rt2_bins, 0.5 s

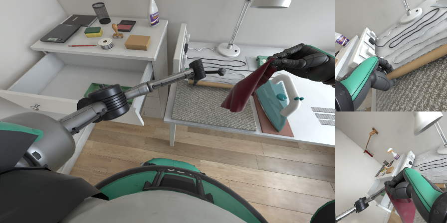R 437 -223 327, -25 96 -10, 97 25 0, 0, tips 17 43 124, 21 53 126, 4 45 124, -13 47 122, -27 49 109. L 606 -50 48, 8 -5 -100, -99 -9 -7, 21, tips 15 -35 124, 21 -70 125, 4 -73 124, -13 -73 121, -27 -69 109. Base. Camera 126 12 533, 48 10 -87, 17 -99 -2

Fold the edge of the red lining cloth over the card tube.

0 128 128 128 128 128 128 255 128 128 128 128 128 128 128 128 128 128 128 128 128 128 128 128 128 119 128 128 128 238 128 128 128 128 128 128 128 128 128 128 128 128 128 128 128 128 128 128
